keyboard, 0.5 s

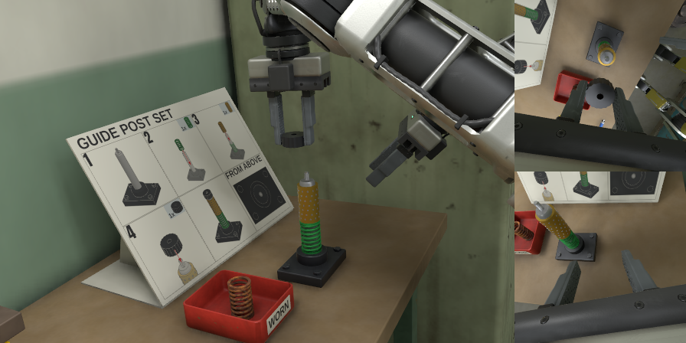R 173 304 867, -68 71 19, 27 0 96, 58. L 37 213 799, 0 100 -1, 92 0 -39, 36. Camera 454, -3 31 95, 100 9 0

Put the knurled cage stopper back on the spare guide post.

R> d4 f1 w3 L> d14 f46 w22 e2 x34
